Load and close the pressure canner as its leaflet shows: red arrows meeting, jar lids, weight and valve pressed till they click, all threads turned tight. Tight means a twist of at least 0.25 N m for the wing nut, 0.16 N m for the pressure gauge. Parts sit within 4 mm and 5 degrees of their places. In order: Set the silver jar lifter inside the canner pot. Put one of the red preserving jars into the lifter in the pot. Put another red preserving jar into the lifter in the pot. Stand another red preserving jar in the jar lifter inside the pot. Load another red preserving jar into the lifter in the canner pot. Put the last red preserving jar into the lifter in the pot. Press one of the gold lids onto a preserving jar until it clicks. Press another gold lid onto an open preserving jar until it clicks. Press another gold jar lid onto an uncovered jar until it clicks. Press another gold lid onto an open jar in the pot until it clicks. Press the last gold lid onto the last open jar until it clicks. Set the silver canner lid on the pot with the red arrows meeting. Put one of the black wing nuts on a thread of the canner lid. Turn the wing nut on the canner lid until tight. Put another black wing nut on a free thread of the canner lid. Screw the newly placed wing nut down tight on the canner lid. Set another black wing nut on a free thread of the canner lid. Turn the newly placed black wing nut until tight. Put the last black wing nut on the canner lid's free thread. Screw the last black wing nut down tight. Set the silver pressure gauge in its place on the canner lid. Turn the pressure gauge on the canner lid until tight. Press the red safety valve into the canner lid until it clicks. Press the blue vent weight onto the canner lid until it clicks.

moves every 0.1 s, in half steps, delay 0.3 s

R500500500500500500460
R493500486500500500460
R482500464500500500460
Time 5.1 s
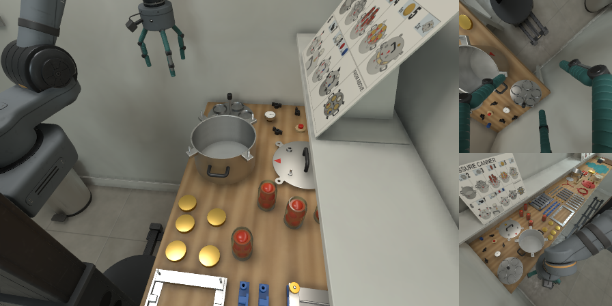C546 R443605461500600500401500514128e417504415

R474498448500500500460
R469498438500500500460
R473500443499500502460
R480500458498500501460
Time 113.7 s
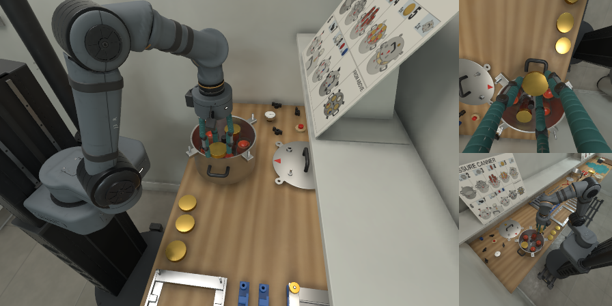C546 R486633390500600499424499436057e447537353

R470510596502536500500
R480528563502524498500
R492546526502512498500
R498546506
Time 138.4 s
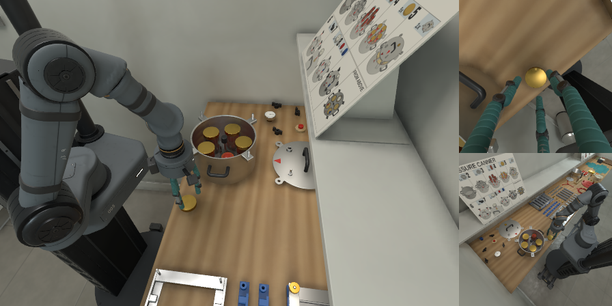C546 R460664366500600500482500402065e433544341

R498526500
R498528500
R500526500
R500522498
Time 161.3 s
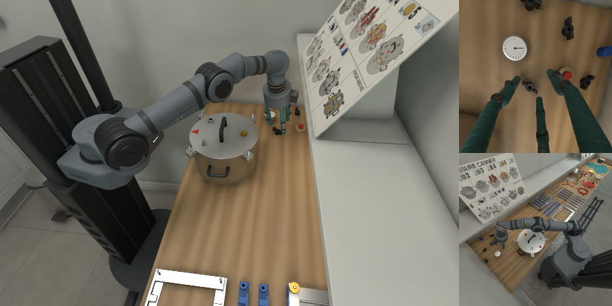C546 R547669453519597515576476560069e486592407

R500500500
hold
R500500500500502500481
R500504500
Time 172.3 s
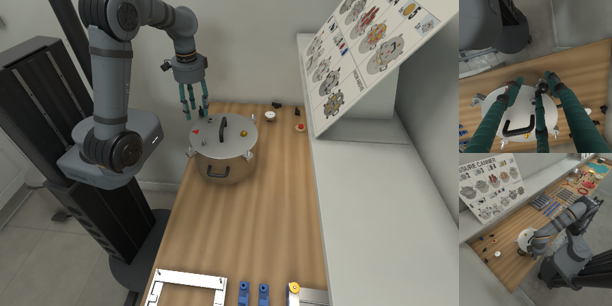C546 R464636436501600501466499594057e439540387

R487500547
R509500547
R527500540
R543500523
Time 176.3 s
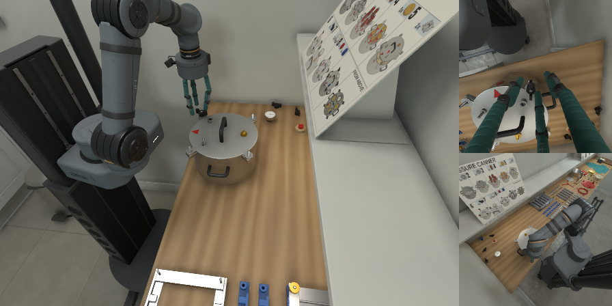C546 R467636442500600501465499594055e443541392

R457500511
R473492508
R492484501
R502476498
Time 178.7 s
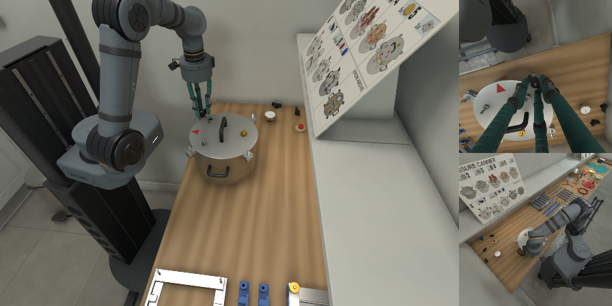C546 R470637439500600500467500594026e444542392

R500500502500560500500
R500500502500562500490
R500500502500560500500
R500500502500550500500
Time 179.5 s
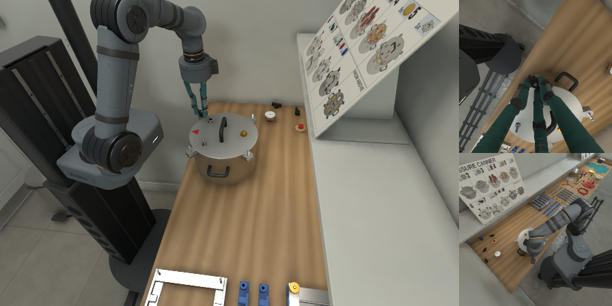C546 R470637439500600500538500592023e443543391

R502498504500502500513
R502496504
hold
hold
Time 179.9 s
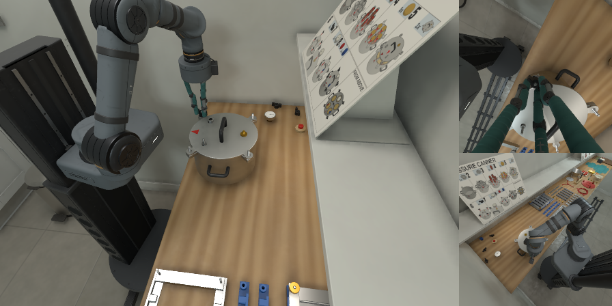C546 R470637439500600500544500590023e443543391

hold
hold
hold
hold
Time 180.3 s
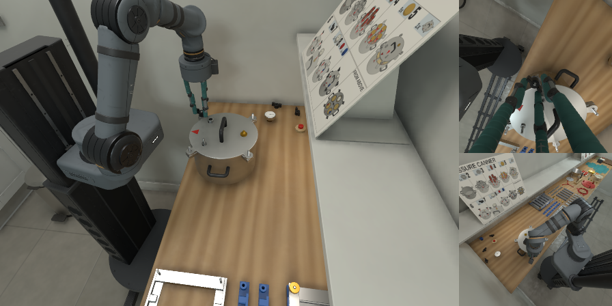C546 R470637440500600500545500589036e443543391

R500476500500500500517
R504454502500502500500
R529456514504504496500
R560472530510506495500
R587498542513508493500
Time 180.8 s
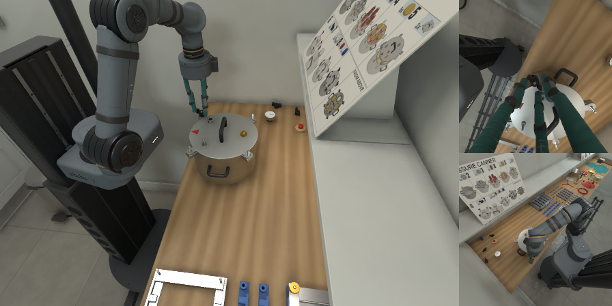C546 R470633440500600500545500589040e443542391

R605520549515510491500
R607532551517510489500
R609536549517508487500
R609540547517508487500e550548527
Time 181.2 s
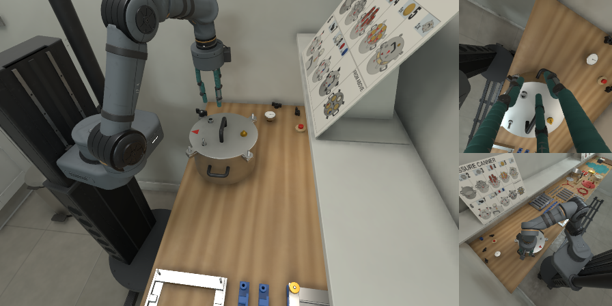C546 R485629447505600507550491586053e448543393

R609542547517508487500
R607542545517510485500
R607542547519510485500
R609542547519508485500
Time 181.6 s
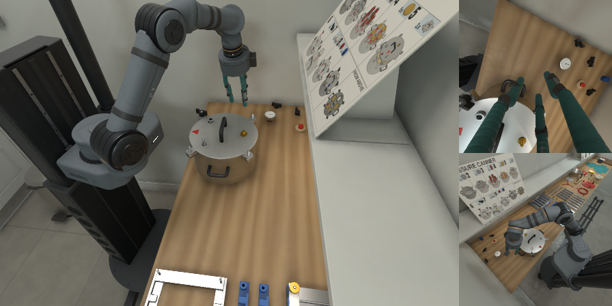C546 R509638457513598518554478581053e460552400

R611542546519508485500
R609544543519510483500
R607546543519510483500
R597542541519508483500
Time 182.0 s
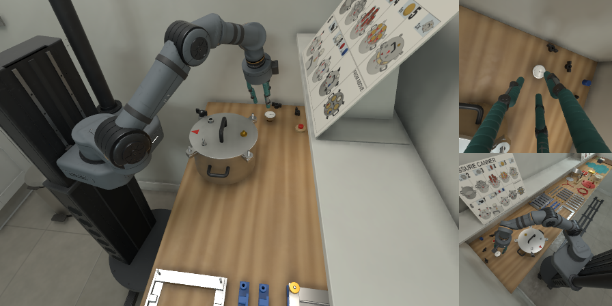C546 R532647467523593528557464574053e472564406

R592538536519508483500
R576532529517508485500
R561526524513506489500
R545520519509504491500
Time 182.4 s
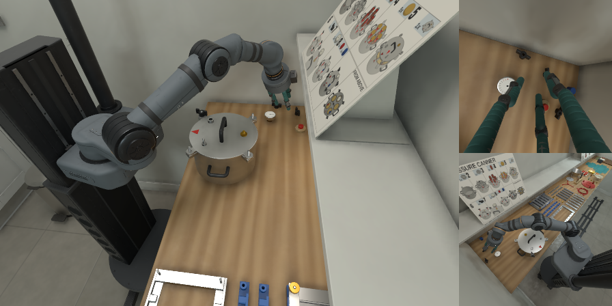C546 R555656476534586538557449564053e484578412

R531514512507504492500
R516506505
R504502502502500496500
R500500502
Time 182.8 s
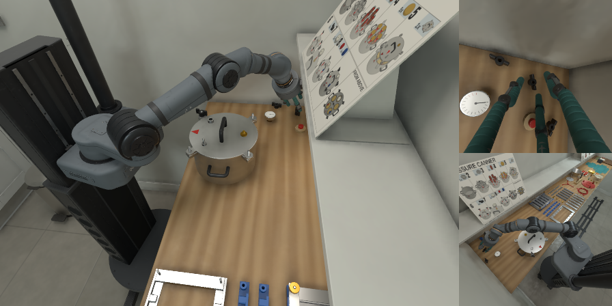C546 R568662481542580543556440557053e491589415

hold
hold
R504508500500498500503
R506518502500494500500
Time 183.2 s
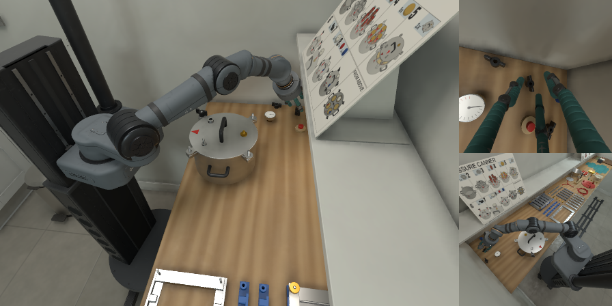C546 R568662481543579544555438556053e491590415

R508526507500492500500
R508528507500494500500
R508524507
R506518506502498500500
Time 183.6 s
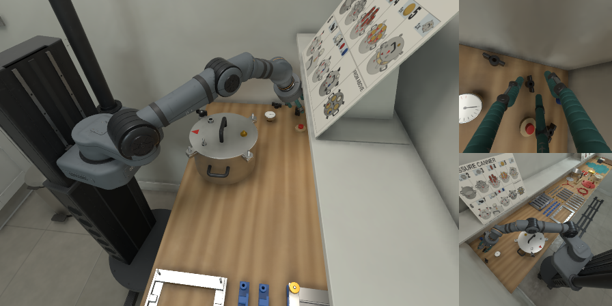C546 R569666482541579545553439559056e493593415

R504516504
R504510500
R502504502
hold
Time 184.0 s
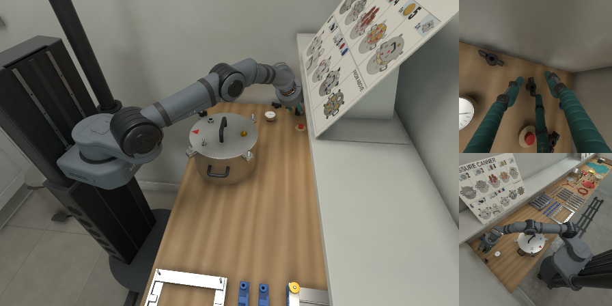C546 R571670483540579547552438559056e494597416

hold
hold
R500504502498500500464
R500506502
hold
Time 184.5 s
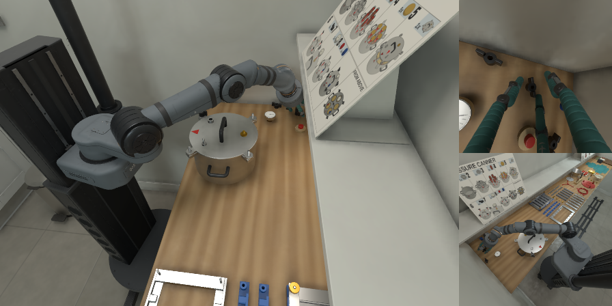C546 R571671483540579547552438559056e495598416

hold
hold
hold
hold
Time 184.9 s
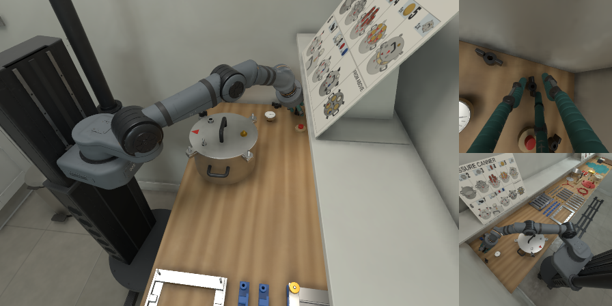C546 R571672484540579546552439560038e495598417

R500478500
R496452498500500500494e491474491
R481440479500502498500
R461440457
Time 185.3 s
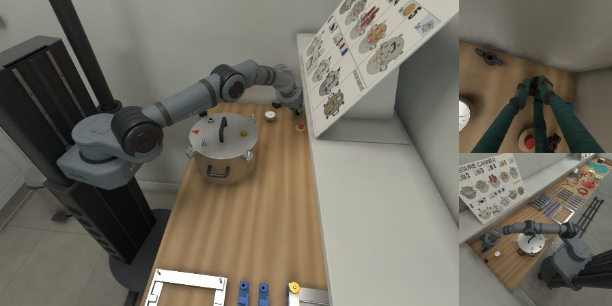C546 R571671484540579546552439560025e495598417

R444440434
R435444421500498504500
R434446413498496506500
R438446410498494504500
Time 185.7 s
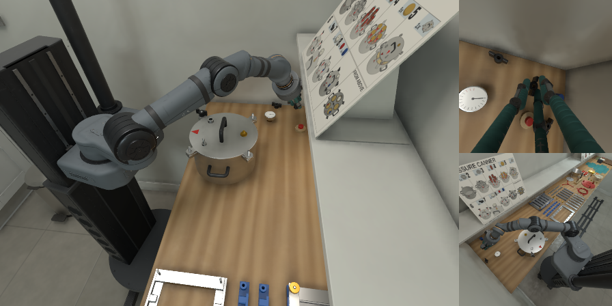C546 R564657475543578546551437559025e486585407

R446448406500492504500
R453450401500490504500
R457452395500490502500
R459456393500490502500
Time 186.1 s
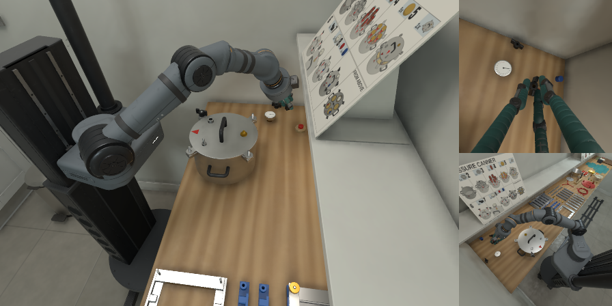C546 R551646458541579546550438560025e475574394

R459462391500490504500
R459468391500490504500e453472431
R455474391500492502500e452478437
R449480390500494502500
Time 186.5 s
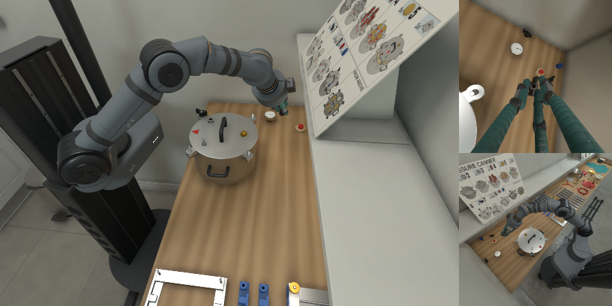C546 R542635435537579549546438564025e464563377

R445486390500494502500
R445494394500494502500
R446498402
R448500410500496502500
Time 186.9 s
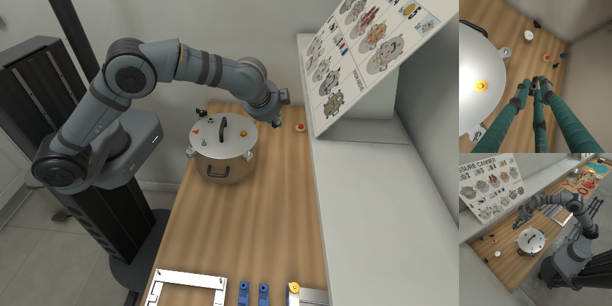C546 R531630411535579551544439566025e452557363

R455502427
R464504439
R473504456
R482502471
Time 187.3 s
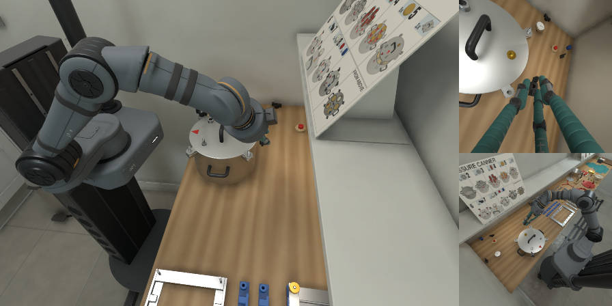C546 R518629388533579552542438567025e439552351

R491502485500498500500
hold
R500500500
hold
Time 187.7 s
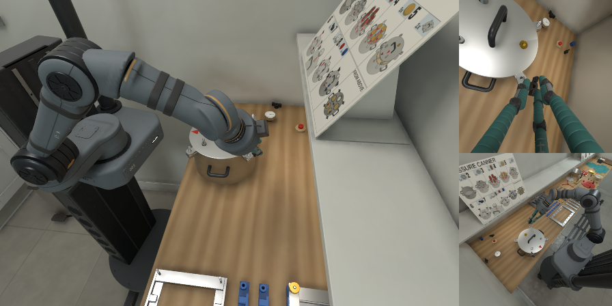C546 R514630381532579552541439567025e435551348

hold
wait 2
R493500508
R485502515
R481502521
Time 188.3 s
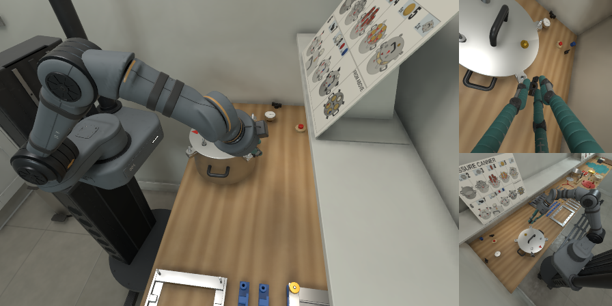C546 R514630381532579552541439567025e435551348

R483504521500500498500
R487504515
R491504507
R496504504
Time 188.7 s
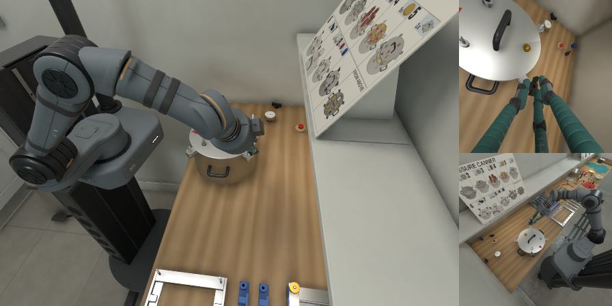C546 R511630384533579552541438567025e433550350

hold
hold
hold
hold
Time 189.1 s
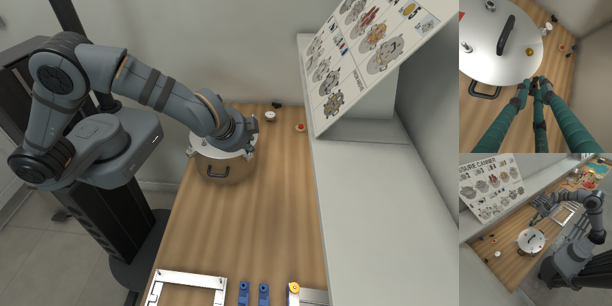C546 R509631387533578552541438567025e431549351

R500502498e496508502
R500506498498500500500
R500506500
R500506502
R500508500
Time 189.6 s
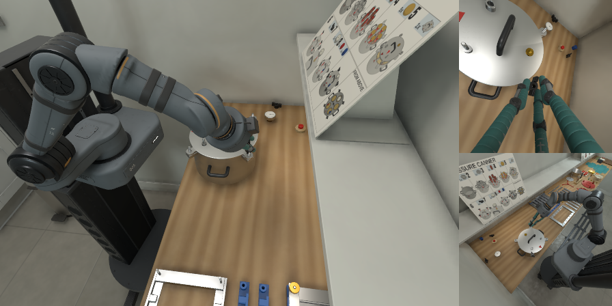C546 R509631386533579552541438567025e431550351

R500506500
R500508500
R500510500
R500512500
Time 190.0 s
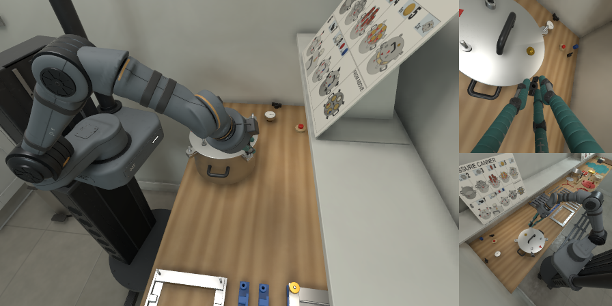C546 R509633387533579552541439568025e431550351

R500512500
hold
R498506500
hold
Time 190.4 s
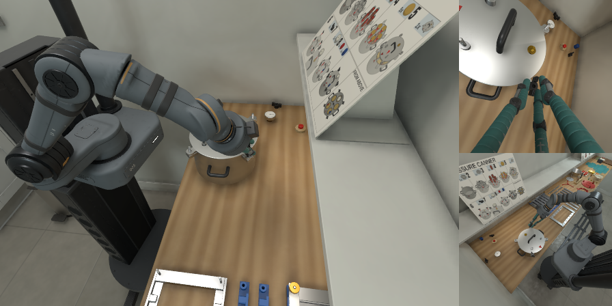C546 R510635387533579552541439568025e432551351

R500500500500500500500
hold
hold
hold
hold
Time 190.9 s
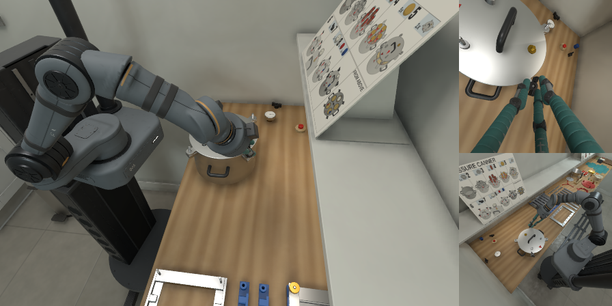C546 R510635386534579552540438567025e432551351

hold
R498498500500500500512
R498496500
hold
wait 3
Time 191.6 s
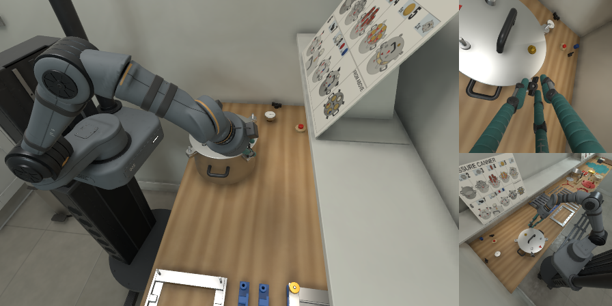C546 R509635386534579552540438567035e432551351

hold
R498478496500500500518
R495458490498500502500
R493456487493502508500
R495466492487502513500
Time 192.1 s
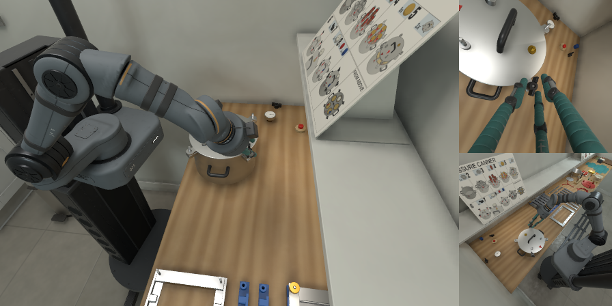C546 R509633386534578552541438567037e431550351

R500484498477504518500
R504502502470506524500
R508512505466508526500
R508514505464510528500
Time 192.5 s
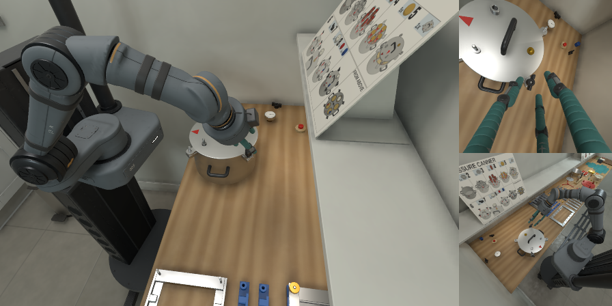C546 R508626384529584546546446571055e430547351

R506512506466510524500
R504510506469508520500
R502508506473506516500
R502508504477506514500
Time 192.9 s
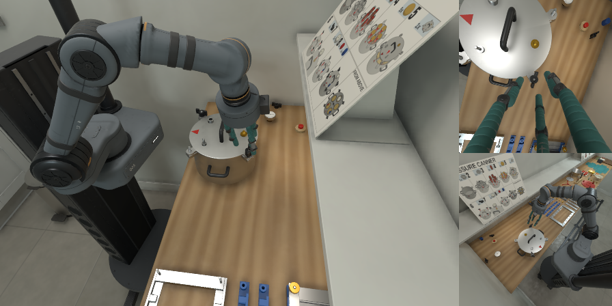C546 R509628385511597519560478577055e444547359

R502506504483504511500
R500504504489502507500
R500502502494502504500
hold
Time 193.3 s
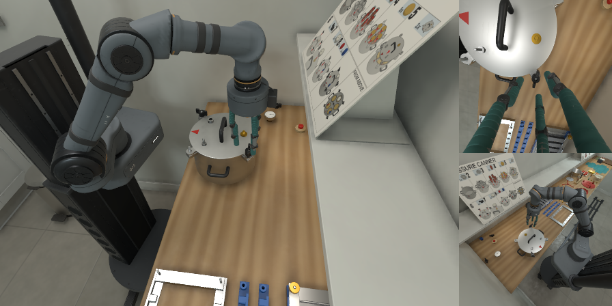C546 R510629386502600503564496577055e451549365

hold
hold
hold
R504504476
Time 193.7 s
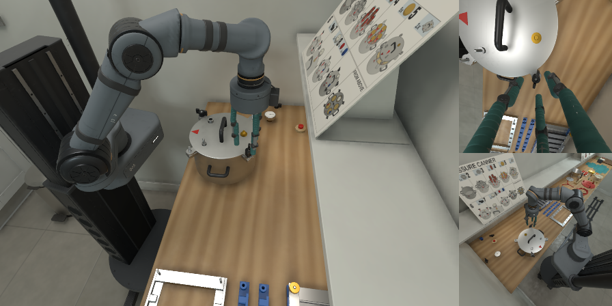C546 R510629386499600500565501576055e455550367

R509508457
R505516460
R497524478
R497526492500498498500
R496524496
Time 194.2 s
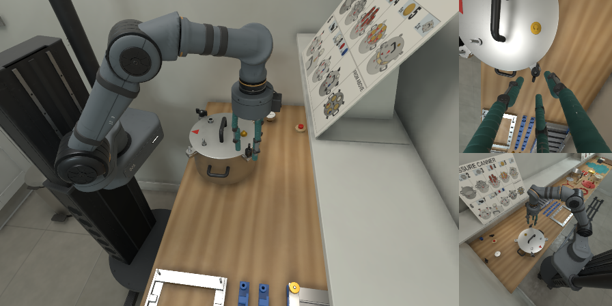C546 R511631380500600500565500576055e455550365

R489516481500500500500
R480508469
R466502474
R455500491
